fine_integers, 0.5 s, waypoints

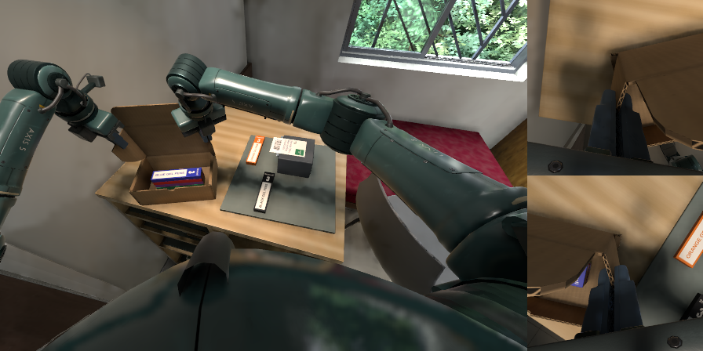R 573 47 177, 36 3 -93, 33 -94 9, 2. L 597 278 175, 29 -7 -95, -52 -85 -9, 2. Base. Head -12 50. Camera 105 -16 541, 63 -13 -77, -21 -98 0
57307,4719,17718,30099,5431,5691,201,59728,27790,17461,-29755,8570,-4714,225,0,0,0,-2084,8740

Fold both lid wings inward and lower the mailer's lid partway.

56908,5994,17417,30512,-694,6416,0,59038,26721,17280,-31037,2623,-5285,0,2,13,2,-2082,8739
